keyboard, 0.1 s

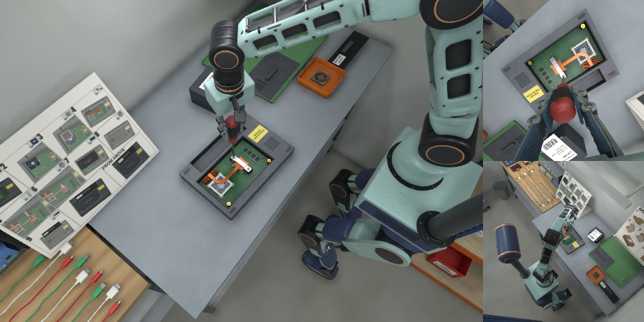R -23 696 444, 1 100 1, -86 1 -52, 31. Base. Camera 884, 0 89 45, 100 0 0

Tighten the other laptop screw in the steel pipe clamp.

> d1 e11 x31
